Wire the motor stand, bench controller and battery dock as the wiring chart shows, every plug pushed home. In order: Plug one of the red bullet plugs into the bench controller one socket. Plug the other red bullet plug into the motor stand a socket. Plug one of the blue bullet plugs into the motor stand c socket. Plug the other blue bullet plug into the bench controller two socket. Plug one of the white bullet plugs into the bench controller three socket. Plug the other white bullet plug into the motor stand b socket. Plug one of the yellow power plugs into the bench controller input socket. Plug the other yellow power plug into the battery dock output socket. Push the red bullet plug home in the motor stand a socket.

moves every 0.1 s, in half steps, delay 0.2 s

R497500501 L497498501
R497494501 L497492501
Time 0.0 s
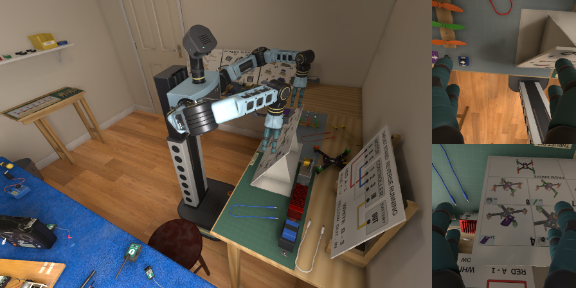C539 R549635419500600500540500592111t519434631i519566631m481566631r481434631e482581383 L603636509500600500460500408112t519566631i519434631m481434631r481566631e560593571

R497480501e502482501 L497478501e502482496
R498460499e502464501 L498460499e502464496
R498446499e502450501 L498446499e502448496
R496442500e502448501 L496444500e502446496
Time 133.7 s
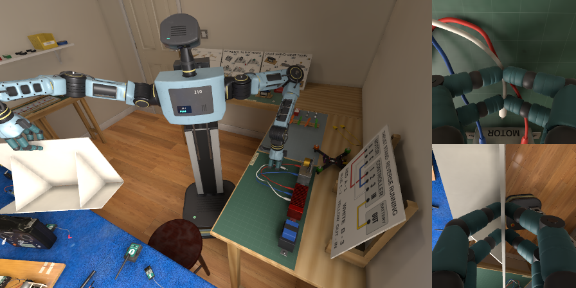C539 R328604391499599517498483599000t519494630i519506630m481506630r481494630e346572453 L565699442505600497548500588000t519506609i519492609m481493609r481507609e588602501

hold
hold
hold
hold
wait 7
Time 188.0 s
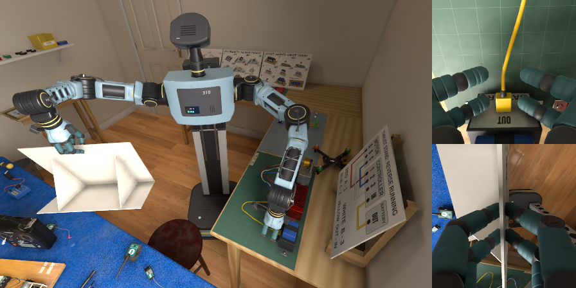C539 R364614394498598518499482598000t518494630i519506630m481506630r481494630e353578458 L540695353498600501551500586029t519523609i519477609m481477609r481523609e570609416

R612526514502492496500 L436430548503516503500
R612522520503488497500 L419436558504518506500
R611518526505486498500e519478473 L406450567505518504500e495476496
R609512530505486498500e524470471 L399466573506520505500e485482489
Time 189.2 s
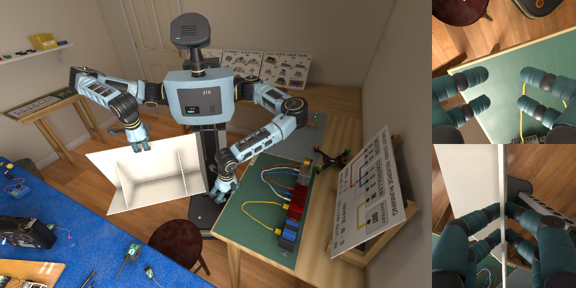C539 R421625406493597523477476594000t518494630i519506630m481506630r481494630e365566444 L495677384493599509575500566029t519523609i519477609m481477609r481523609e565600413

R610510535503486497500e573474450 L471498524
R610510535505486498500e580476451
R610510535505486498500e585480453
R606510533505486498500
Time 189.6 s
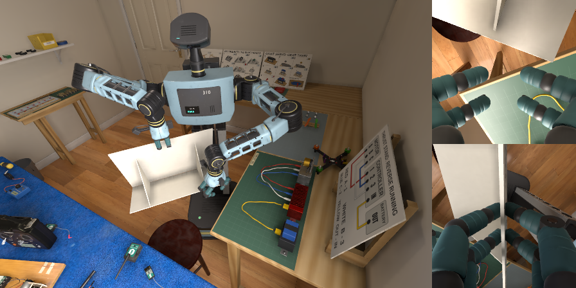C539 R439627412491597524468474591000t518494630i519506630m481506630r481494630e377561435 L486677390492599511578500563029t519523609i519477609m481477609r481523609e560601410

R594508530503488497500 L502500501500502500500
R581508526503490497500
R563506522503492497500
R547504517501494498500
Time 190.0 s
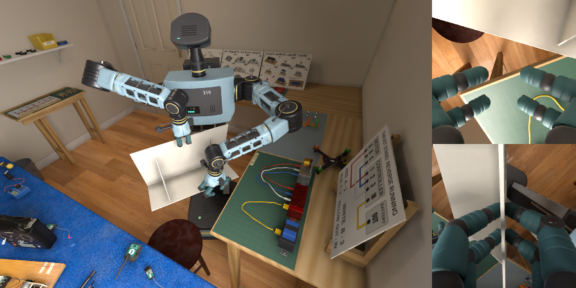C539 R459629418488596526460471587000t518494630i519506630m481506630r481494630e395558427 L486677390491599511579500562029t519523609i519477609m481477609r481523609e559601410

R528502511501496498500
hold
hold
hold
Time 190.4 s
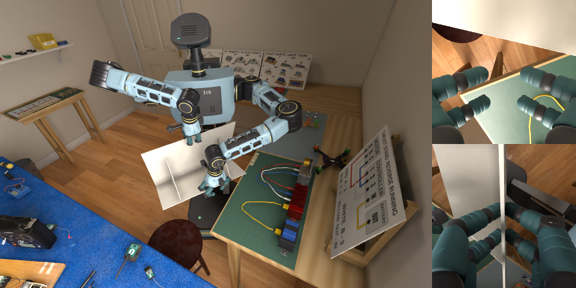C539 R465630420488596527458471586000t518494630i519506630m481506630r481494630e400558425 L486677390491599511579500562029t519523609i519477609m481477609r481523609e559601410

hold
hold
hold
L498498504
hold
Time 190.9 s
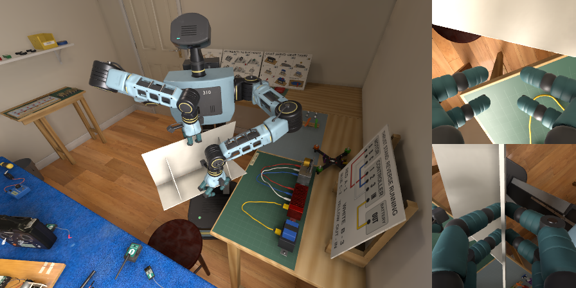C539 R465630420488596527458471586000t518494630i519506630m481506630r481494630e400558424 L486677390491599511579500562029t519523609i519477609m481477609r481523609e559601410

hold
hold
B500500501
B498502507
B496505519
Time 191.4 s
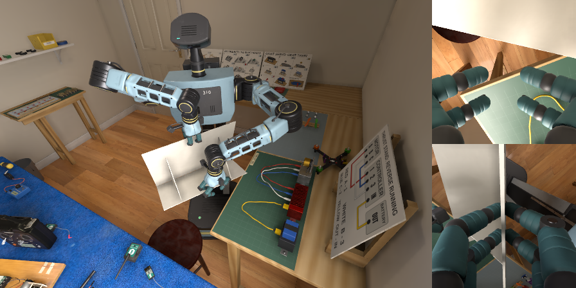C539 R465630420488596527458471586000t518494630i519506630m481506630r481494630e400558424 L485677390491599511579500562029t519523609i519477609m481477609r481523609e559601410

R503496503 B493509533
B490513545
Rt501528481r500540463 B487516556
B485517565
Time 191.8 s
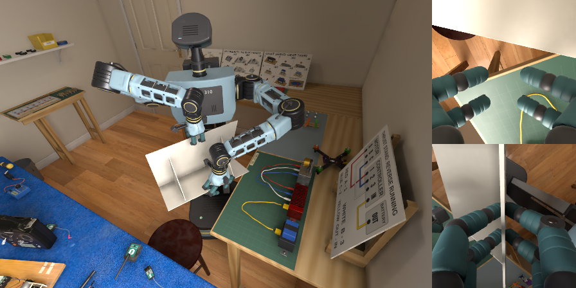C539 R470630421487596526453471583000t518494630i519506630m481506630r481494630e406558422 L492677392491599511575500566029t519523609i519477609m481477609r481523609e565601416

R503498503 B483519572
B482520576
B481521578
B481521578
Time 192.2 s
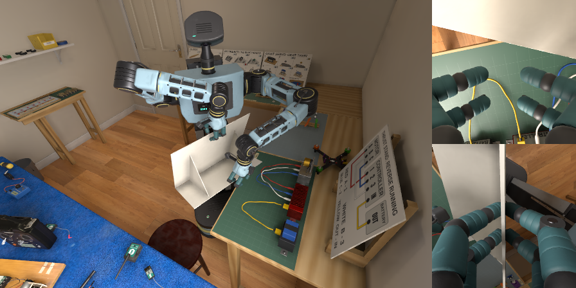C539 R494630429482596523437471572000t519494630i519506630m481506630r481494630e434558416 L521677406489599508560500580029t519523609i519477609m481477609r481523609e590601448

B482520576
B484519572
B485517564
B487515555
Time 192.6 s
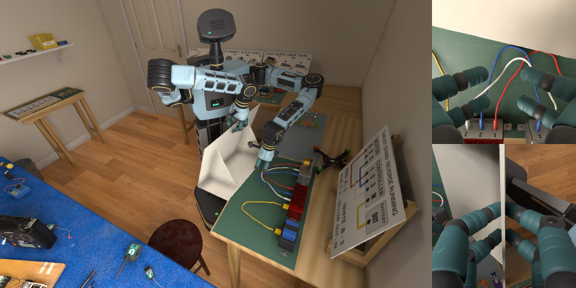C539 R517630443477596518422471556000t519494630i519506630m481506630r481494630e460558417 L548677427487599505540500592029t519523609i519477609m481477609r481523609e605601482

B490512544
B493509532
B496505518
hold
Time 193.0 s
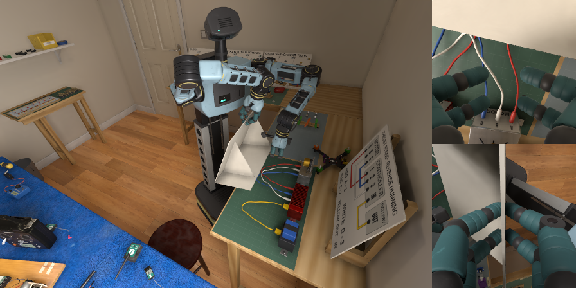C539 R529630455474596514415471543000t519494630i519506630m481506630r481494630e476558420 L563677444486599503526500597029t519523609i519477609m481477609r481523609e611601504

hold
hold
hold
hold
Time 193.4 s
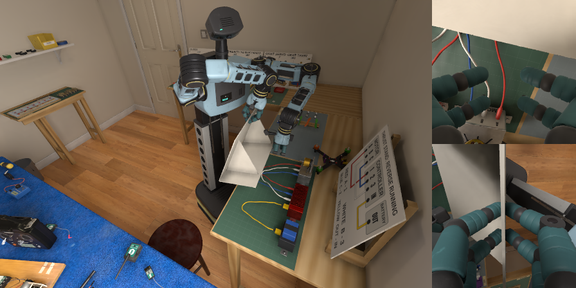C539 R531630456474596514414471542000t519494630i519506630m481506630r481494630e477558420 L565677445487599503524500597029t519523609i519477609m481477609r481523609e611601506

R498510505503500508500 L497528503500488500500
R494524504506500516500 L492558499500476500500
R491536500510500522500 L489584495500468500500
R491536500510500522500 L489590495498466499500
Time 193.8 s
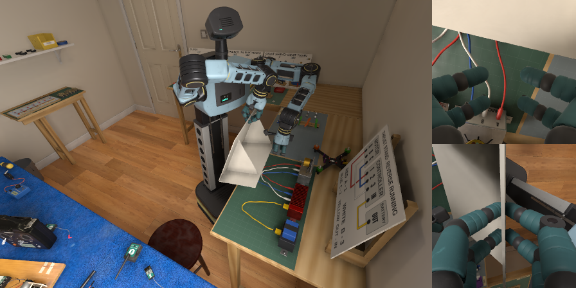C539 R531631457473595514414470542000t519494630i519506630m481506630r481494630e477558420 L565678446487599503523500597029t519523609i519477609m481477609r481523609e611602506

R492532503509500519500 L490578498498470499500
R493524506506500516500 L491562500498476499500e489528491
R496514505 L496546500
R497506503502500505500 L497538501
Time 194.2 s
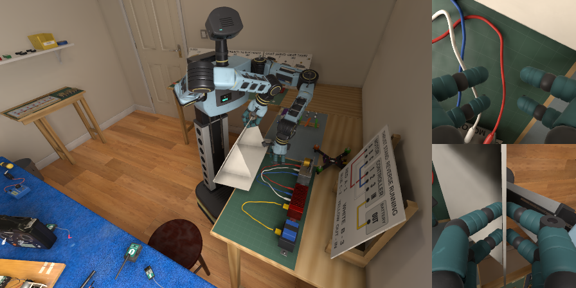C539 R529637457461590519419457540000t519494630i519506630m481506630r481494630e483563419 L563693444486599501504499600029t519523609i519477609m481477609r481523609e609610504

L497532501
Ri500459460 L497530501
L499520502
hold
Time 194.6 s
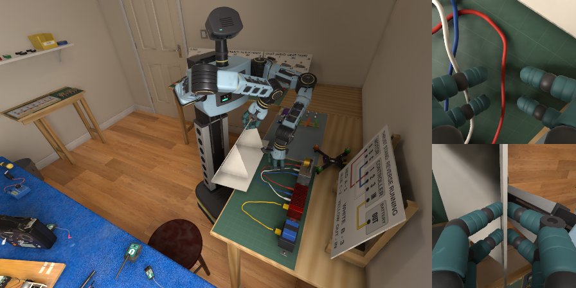C539 R529639457457588521421452539000t519494630i519506630m481506630r481494630e485565419 L563702444486599500498500600029t519523609i519477609m481477609r481523609e607614502

hold
Lt500495500i500505500m500505501r500496501
hold
Lt500495500i500505500r500496501
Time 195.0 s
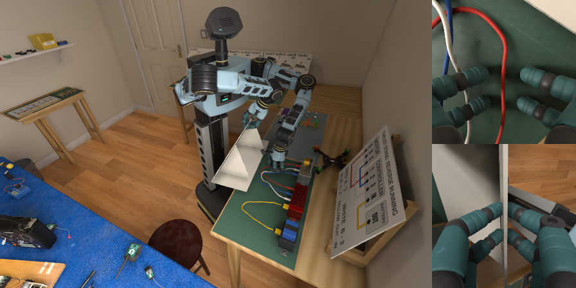C539 R529639457457588521421452539000t519494630i519506630m481506630r481494630e485565419 L563703444487599500498500600029t519523609i519477609m481477609r481522608e607615502

Lt500495500i500505500m500505501r500495501
Lt500495500i500505500m500505500r500495500
Lt500495500i500505500m500505500r500495500
Lt500495500i500505500m500505500r500495500
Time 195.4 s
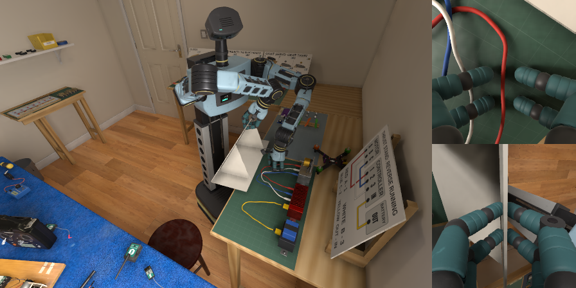C539 R529639457457588521421452539000t519494630i519506630m481506630r481494630e485565419 L563703444487599500498500600016t519516609i519484609m481483609r481517609e607615502

Lt500495500i500505500m500504501r500496501
Lt500495500i500505500m500504501r500496501
Lt500495500i500505500m500504501r500496501
Lt500495500i500505500m500504501r500496501
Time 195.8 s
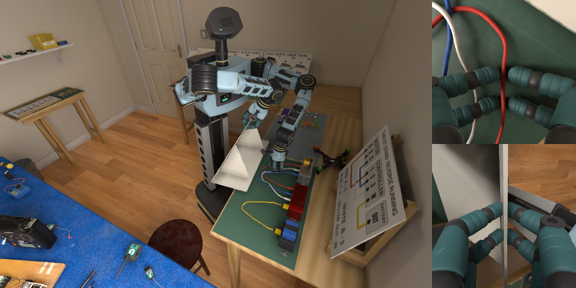C539 R529639457457588521421452539000t519494630i519506630m481506630r481494630e485565419 L563703444487599500498500600006t519511609i519489609m481488608r481512608e607615502

Lt500495500i500505500m500504501r500496501
Lt500499499i500501500m500504501r500496501
Li500501498m500505500r500495500
Li500501498m500505500r500495500
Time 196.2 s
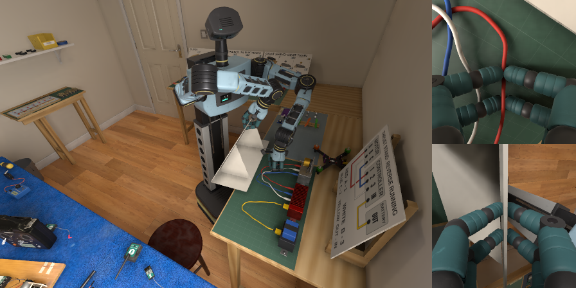C539 R529639457457588521421452539000t519494630i519506630m481506630r481494630e485565419 L563703444487599500498500600000t519507611i519491611m481493609r481507609e607615502

Lm500505500r500495500
Lm500506499r500494499
Lm500502499r500498499
Lt500496497i500505497m500505496r500495496
Lt500494495i500509494m500509493r500491493
Lt500493494i500511492m500511491r500489491
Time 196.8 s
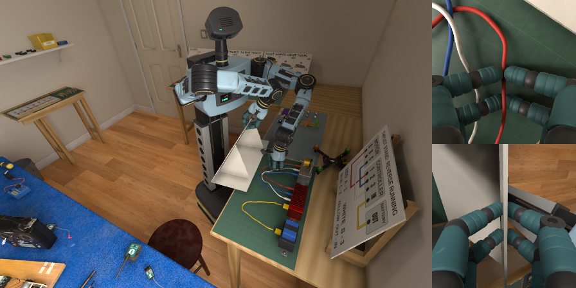C539 R529639457457588521421452539000t519494630i519506630m481506630r481494630e485565419 L563703444487599499498500600000t519508610i519491610m481495611r481506611e607614502

hold
Li500509493m500510492
Lr500490493
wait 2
L499478502500500504500
L502454501499500506500
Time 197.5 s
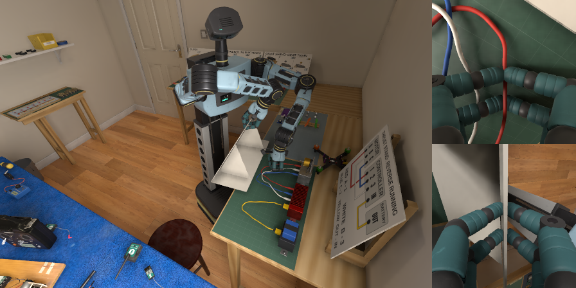C539 R529639457457588521421452539000t519494630i519506630m481506630r481494630e485565419 L563703444487599500498500600000t519507609i519493608m481495609r481505609e607615502

L507434499499500508500
Rt500528481i500458459m500459463r500540464 L512430497500500509500
L522432495499500511500i500508494e519468522
L527436493501500512500e518474524
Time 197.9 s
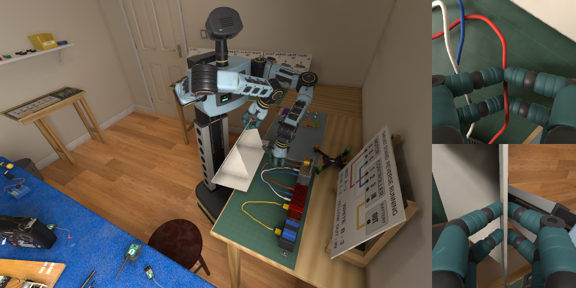C539 R529639457457588521421452539000t519494630i519506630m481506630r481494630e485565419 L564694444482598499497501600000t519507609i519493608m481495609r481505609e610611506

L529442494501500512500e513482519
L525450494502500510500e511486518
L515468496499500506500t500495496i500507495m500509494r500491493
L504484500t500496498i500504497m500506496r500494496
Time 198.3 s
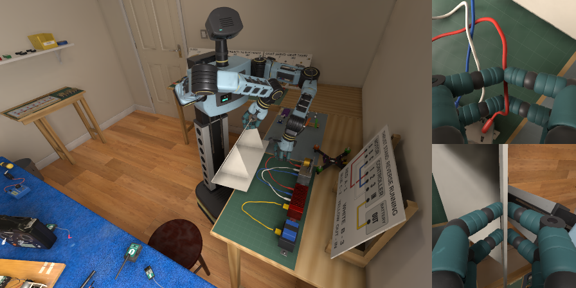C539 R529639457457588521421452539000t519494630i519506630m481506630r481494630e485565419 L568684443476597499497500600000t519507609i519493608m481495609r481506609e612607509

Lt500497498i500503498m500505496r500495496
Li500504497m500506495r500494495
Lt500496497i500506496m500507494r500493494
R500498500 L497496501t500495496i500507495m500509493r500491493
R511498494501500503500 L494488493501500503500t500494496i500508495r500490492
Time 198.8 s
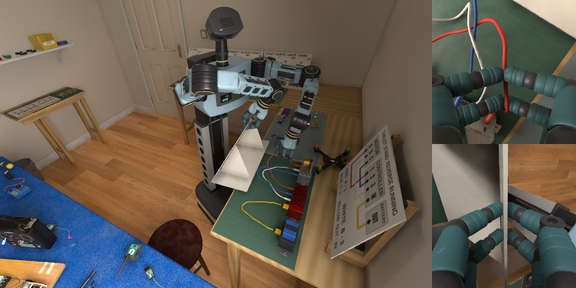C539 R529639457457588521421452539000t519494630i519506630m481506630r481494630e485565419 L570682442474597499497501600000t519507609i519493608m481495610r481506610e613606510

R524498487502500505500 L491478487i500509494m500510492r500490491
R532500482504500506500 L489470482500500504500t500494496
R535500481504500506500 L489468482500500504500
R534500483504502506500 L490474489
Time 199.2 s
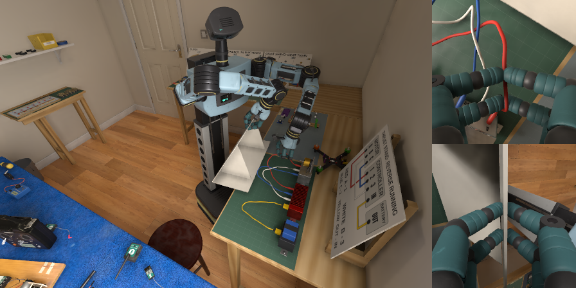C539 R532639455455587522422450539000t519494630i519506630m481506630r481494630e487566419 L569680441473596499497500600000t519506609i519493608m481495609r481506610e613606510

R531500485502500505500
R518498490
hold
R496498500500500500500
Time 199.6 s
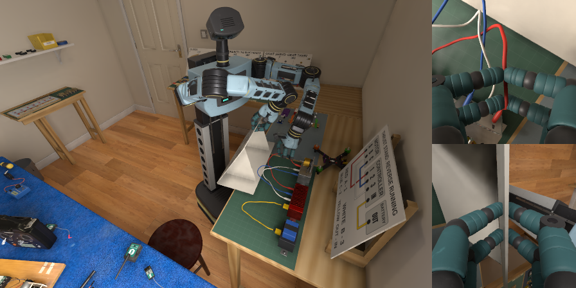C539 R539639452452584523424446538000t519494630i519506630m481506630r481494630e494570421 L569678439470595500497499600000t519506609i519493608m481495610r481506611e612606508

R495498502
L492490499r500489490
hold
R497498501 L496492500
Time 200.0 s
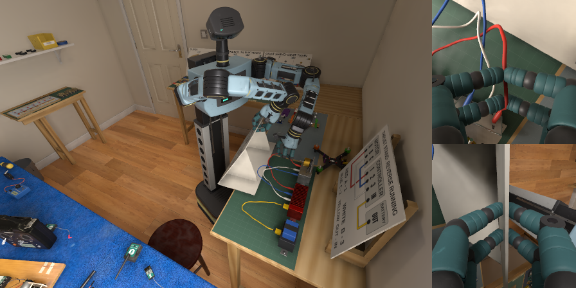C539 R539640452452584523424446538000t519494630i519506630m481506630r481494630e494571421 L569678439470595500497500600000t519506609i519493608m481495610r481506611e612606508

R507498494 L507498503
R517498488501500503500 L515502507
R525498485 L513502506
R527500484503500503500 L507500503
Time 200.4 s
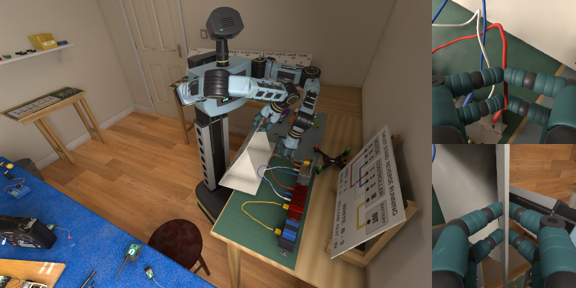C539 R541639451452584524425446538000t519494630i519506630m481506630r481494630e495571422 L570678439470595500498500600000t519506609i519493608m481495610r481506611e613606509

R529500485501500503500
R527500484501500503500
R527500484501500503500i500458458m500459462r500540465
R524500487
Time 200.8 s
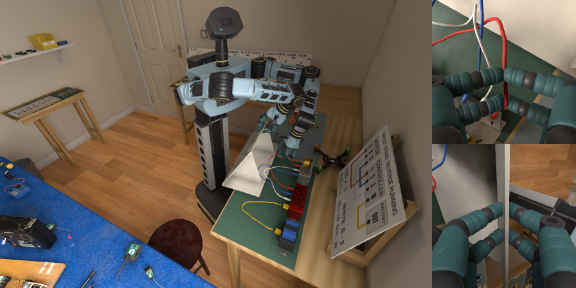C539 R547640448450583524426444537000t519494630i519506630m481506630r481494630e500575424 L571678439470596499497500600000t519506609i519493608m481495610r481506611e613606510

R515498491
hold
hold
hold
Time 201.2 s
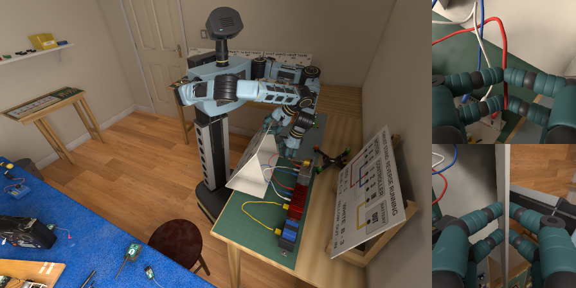C539 R550640446449582525426443537000t519494630i519506630m481506630r481494630e503577425 L572678439471596499497500600000t519506609i519493608m481495610r481506611e613606510

hold
hold
R495498502
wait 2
R496496500
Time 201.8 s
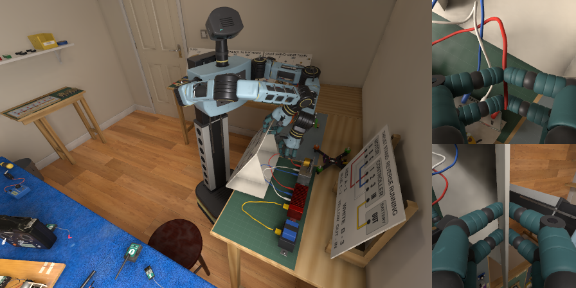C539 R550640446449583525426444537000t519494630i519506630m481506630r481494630e503577425 L572678439471596499497500600000t519506609i519493608m481495610r481506611e613606510

hold
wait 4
L486520507499500497500
L476544513500500496500t500498498i500504497m500505495r500494494
L469562519501500494500t500509501i500492501m500492500r500507498e491518487
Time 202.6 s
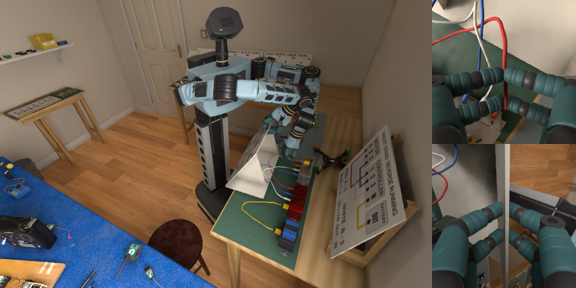C539 R550640446449583525426444537000t519494630i519506630m481506630r481494630e503577425 L571679439471596499497500600000t519506609i519493608m481495610r481506611e613606510

L472566518499500493500t500516503i500482503m500481502r500519501
L475560515499500493500t500520503i500480503m500479502r500520502
L479554512499500493500i500485502
L482548511t500507500i500493500
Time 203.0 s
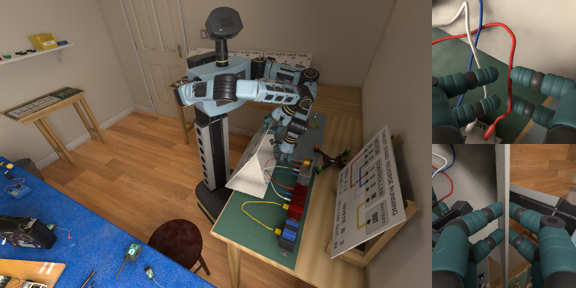C539 R550640446449583525426444537000t519494630i519506630m481506630r481494630e503577425 L567689442474597499498500600017t519517611i519483610m481485611r481515610e612609508

L484544510500500496500i500498500
L488530508m500499500r500502500
hold
hold
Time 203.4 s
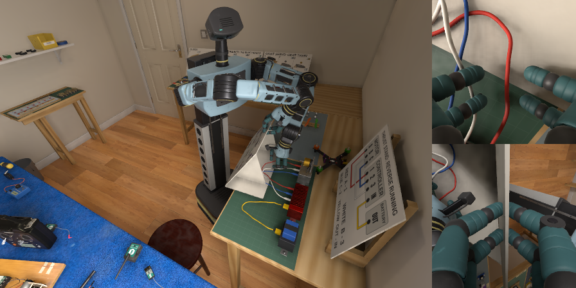C539 R550640446449583525426444537000t519494630i519506630m481506630r481494630e503577425 L564699444477597499498500600037t519527611i519473611m481473611r481526611e609614506

L500496500
L504478500
L510460498499500502500
Rm500459461r500539466 L512444499
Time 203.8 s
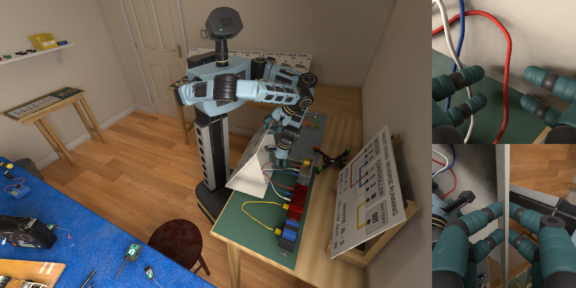C539 R550640446449583525426444537000t519494630i519506630m481506630r481494630e503577425 L564698444477597499498500600037t519527611i519473611m481473611r481527611e610614506

L514440498500500504500
L514444498
L510454498e507478508
L504470500501500503500e504482502
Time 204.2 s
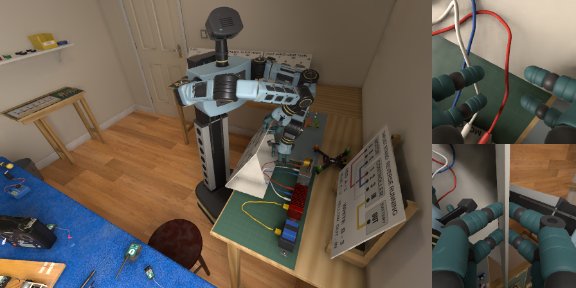C539 R550640446449583525426444537000t519494630i519506630m481506630r481494630e503577425 L566689443475597499497501600037t519527611i519473611m481473611r481527611e612611508

hold
hold
hold
L509498500500510496500t500496498i500504498m500504498r500496498
